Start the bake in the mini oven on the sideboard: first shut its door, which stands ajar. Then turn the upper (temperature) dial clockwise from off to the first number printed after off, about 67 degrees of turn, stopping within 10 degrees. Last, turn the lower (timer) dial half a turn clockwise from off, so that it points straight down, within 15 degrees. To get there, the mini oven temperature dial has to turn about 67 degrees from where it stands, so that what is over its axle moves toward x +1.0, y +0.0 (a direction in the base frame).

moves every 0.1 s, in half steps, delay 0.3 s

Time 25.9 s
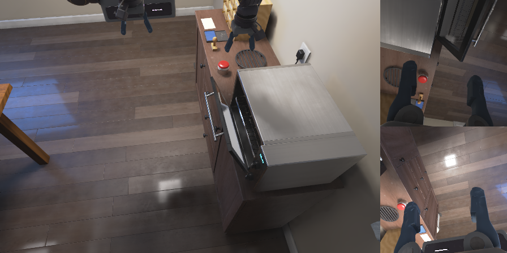C555 R453614427500600500401500487072e400550455 L540627422500600500401500486072e504549469

hold
B503499503
B510496510
B519493519
B529490529
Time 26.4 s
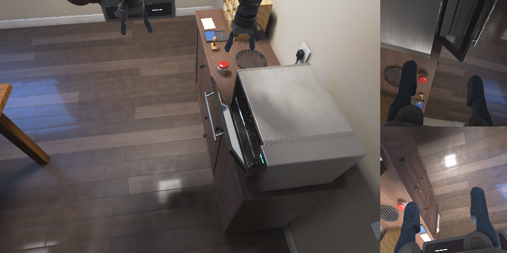C555 R453614427500600500401500486072e400550454 L541627422500600500401500486072e504549469

B538487538
B546484545
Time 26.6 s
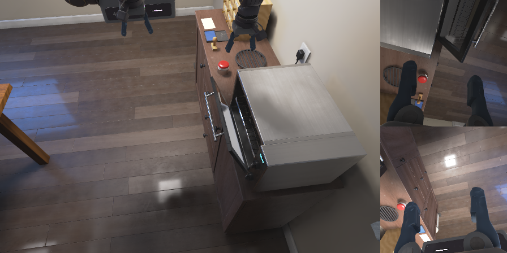C555 R455614423500600500401500484072e400550449 L542627421500600500401500484072e504549467

B552482551
B557481556
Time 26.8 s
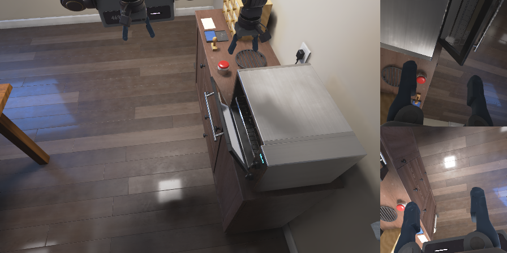C555 R457614418500600500402500480072e401550445 L544627419500600500402500480072e504549465

B561480560
B564480563
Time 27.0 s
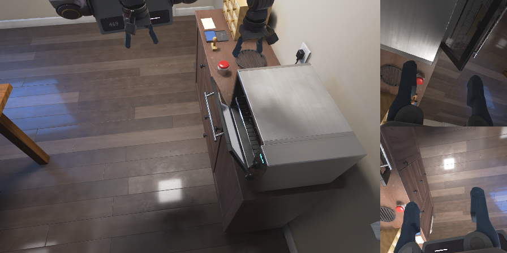C555 R462614405500600500404500471072e405550424 L548627415500600500404500471072e505549455

B564480563
B562480562
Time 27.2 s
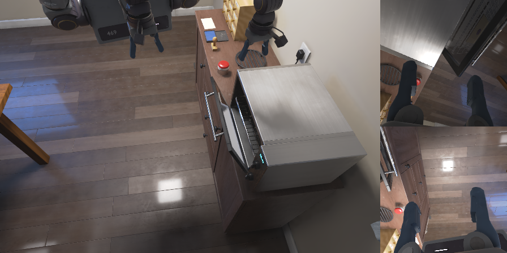C555 R468614393500600500408500462072e410550407 L554627411500600500408500462072e506549447

B560480560
B556482556
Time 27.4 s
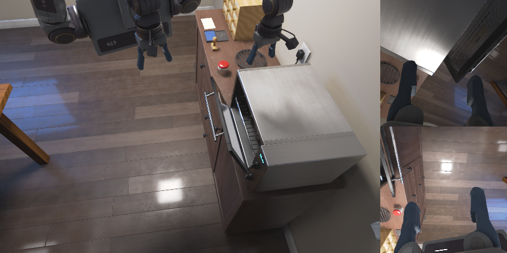C555 R476614381500600500412500453072e417550390 L560627407500600500412500453072e509549439

B550484550
B543485543
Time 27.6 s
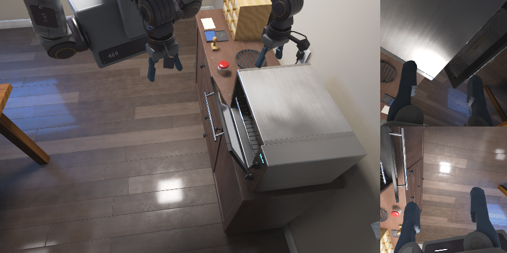C555 R485614371500600500416500445072e425550374 L565627405500600500417500445072e512549432

B535487535
B527491526
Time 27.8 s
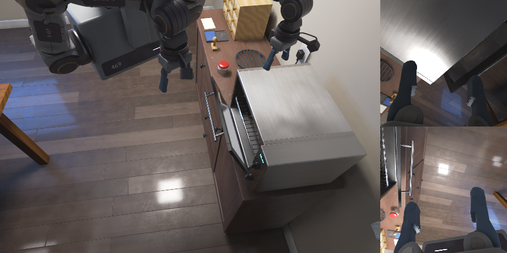C555 R493614363500600500421500439072e433550361 L571627403500600500421500439072e515549426

B517494517
B508497508
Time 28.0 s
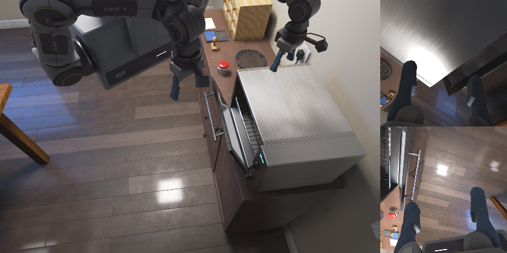C555 R499614358500600500425500434072e439550352 L574627402500600500425500434072e517549421

hold
hold
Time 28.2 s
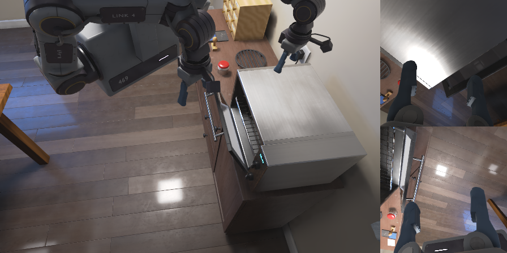C555 R503614355500600500427500432072e443550348 L577627401500600500427500432072e519549419

hold
hold
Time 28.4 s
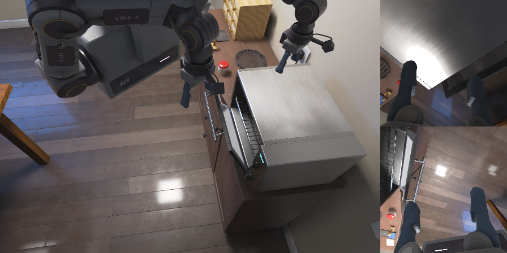C555 R503614355500600500427500432072e443550347 L577627401500600500427500432072e519549419

hold
R500502500 L500502500
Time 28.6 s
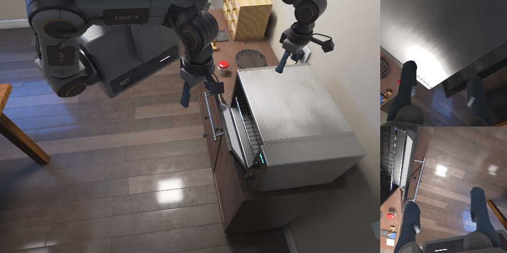C555 R503614355500600500427500432072e443550347 L576627401500600500427500432072e519549419

R500512500e500512500 L500512500e500512500
R500530500e500530500 L500530500e500530500
R500548500e501546498 L500548500e501546498
R500564500e502556494 L500564500e503556497
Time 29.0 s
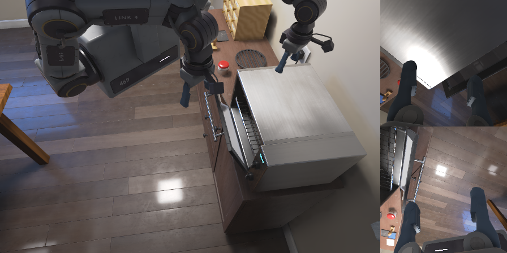C555 R503614355500600500427500432072e443550347 L576627401500600500427500432072e519550419

R500564500e502558494 L500566500e503558497
R500562500e501558496 L500562500e502558499
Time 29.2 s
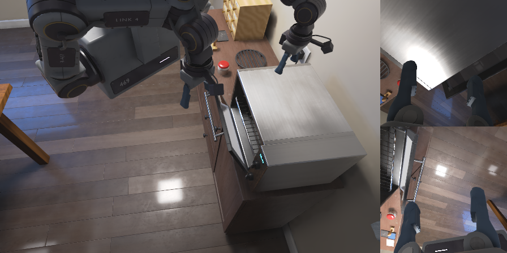C555 R503617355500600500427500432072e443554347 L577630401500600500427500432072e519553419

R500556500e500556500 L500556500e500556500
R500556500e500556500 L500554500e500556500
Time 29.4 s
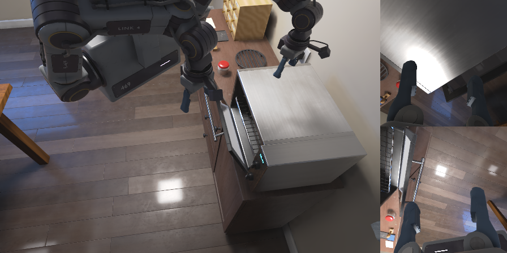C555 R503620355500600500427500432072e443556347 L577634401500600500427500432072e519555418

R500552500e499554502 L500552500e498554501
R500542500e498552508 L500542500e496552505
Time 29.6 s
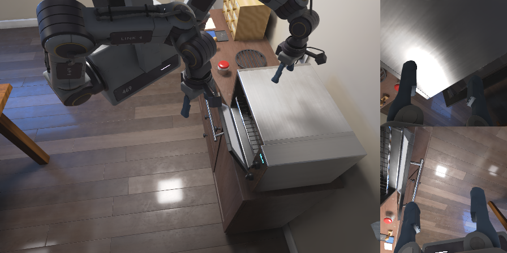C555 R503627355500600500427500432072e443563346 L577640401500600500427500432072e520562418

R500526500e496536507 L500526500e496536505
hold
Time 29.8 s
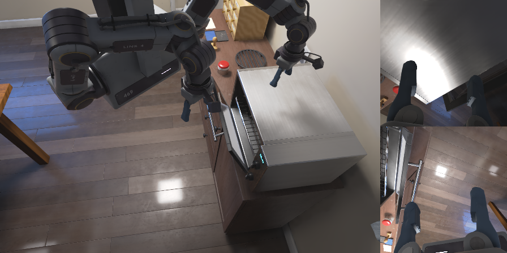C555 R503630355500600500427500432072e443565346 L577644401500600500427500432072e520565418

hold
R500502500
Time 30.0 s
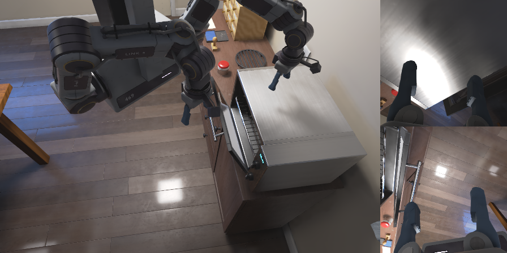C555 R503635355500600500427500432072e443571347 L577648401500600500427500432072e519571419

hold
hold
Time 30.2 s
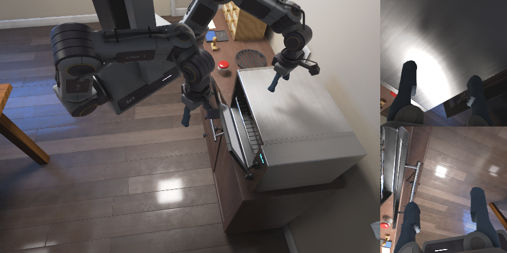C555 R503635355500600500427500432072e443572347 L577649401500600500427500432072e519571419

hold
R509520490500500500460
R516540482501500498460
R524556474498498491460
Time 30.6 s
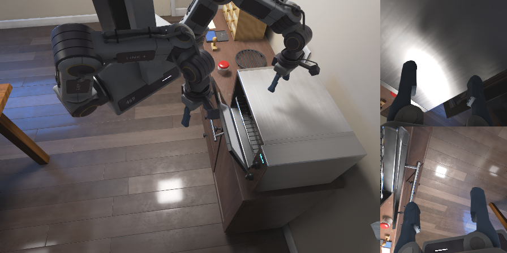C555 R503636355500600500427500432072e443572347 L577649401500600500427500432072e519571419

R527564473496494484460
R528564475493490473460
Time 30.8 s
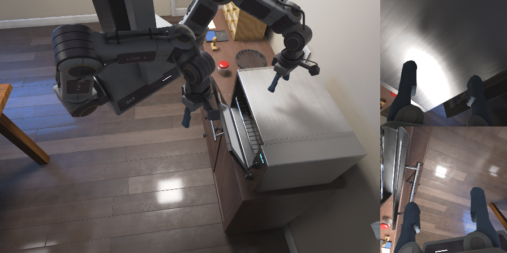C555 R504638354500600500427500432068e444573346 L577649401500600500427500432072e519571419

R529560479490486464460
R528554483490484455460
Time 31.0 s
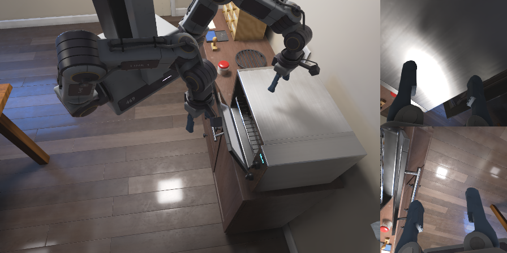C555 R505642352502600500427501431056e445574345 L577649401500600500427500432072e519571419

R527552485489484453466
R527552487489484453500
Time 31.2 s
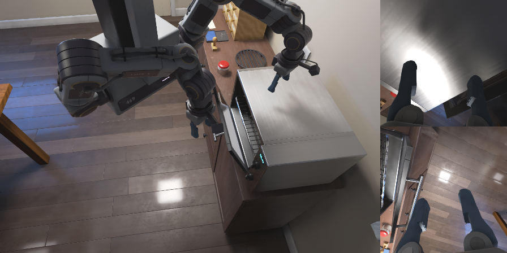C555 R508648349512599497430506428034e445577339 L577649401500600500427500432072e519571419

R526552489489484453500
R526552491491482453500
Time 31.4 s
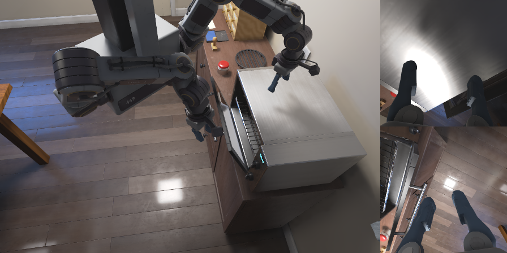C555 R510653348524597495435512425016e443578335 L577649401500600500427500432072e519571419

R526550491491482453500
R527550493491482453500
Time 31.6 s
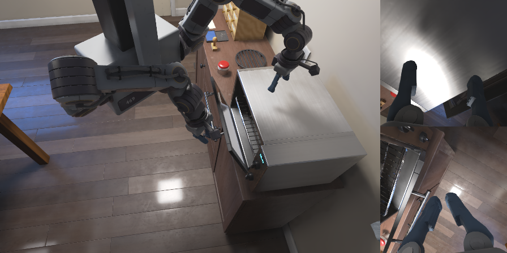C555 R513657347536593493440518422000e443580332 L577649401500600500427500432072e519571419

R527548493490484451500
R528548496490484451500
